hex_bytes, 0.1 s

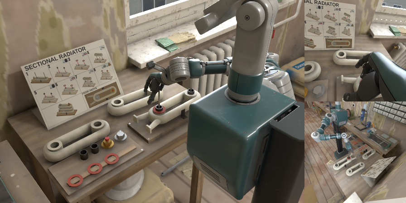R -29 763 1091, -43 90 -9, -20 0 98, 47, tips 15 4 124, 15 89 125, 6 43 74, -10 40 66, -21 40 59. Base. Camera 941, -1 59 81, 100 1 0

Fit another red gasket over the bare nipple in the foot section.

86D7568E881D7F87C9838800800800800800800800800800800800800800800800800800800
